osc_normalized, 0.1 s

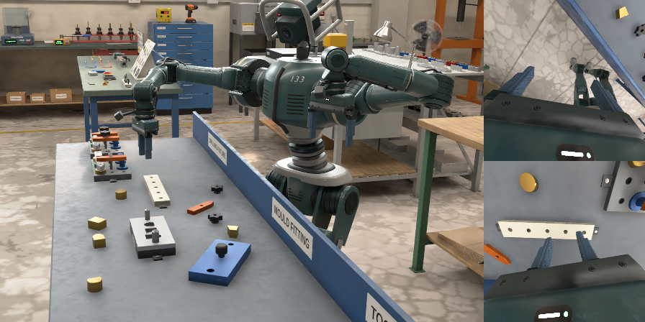R 444 -322 123, 1 0 -100, -25 -97 -1, 45. L 339 359 285, 0 0 -100, 0 -100 0, 110. Base. Camera 1629 1293 666, -69 -67 -27, -70 71 2

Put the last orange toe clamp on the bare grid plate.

[-0.004, 0.148, -0.001, 0.004, 0.006, 0.064, 0.19, 0.000, 0.000, 0.000, 0.000, 0.000, 0.000, -1.00, 0.000, 0.000, 0.000]
